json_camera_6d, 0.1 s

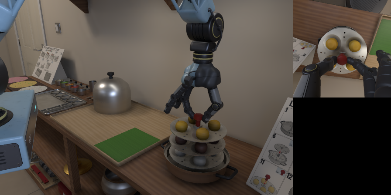R 173 57 758, 1 94 33, -77 -20 60, 24, tips 0 -25 175, 30 106 171, 0 22 177, -30 106 171. Camera 1328, -1 -94 -34
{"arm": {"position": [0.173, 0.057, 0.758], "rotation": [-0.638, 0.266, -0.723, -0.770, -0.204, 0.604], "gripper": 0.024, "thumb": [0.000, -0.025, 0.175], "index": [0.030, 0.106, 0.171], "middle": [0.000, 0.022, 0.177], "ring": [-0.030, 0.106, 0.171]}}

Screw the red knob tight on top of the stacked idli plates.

{"arm": {"position": [0.171, 0.057, 0.758], "rotation": [-0.915, 0.146, -0.377, -0.404, -0.301, 0.864], "gripper": 0.009, "thumb": [0.000, -0.002, 0.166], "index": [0.030, 0.099, 0.175], "middle": [0.000, -0.011, 0.161], "ring": [-0.030, 0.100, 0.174]}}
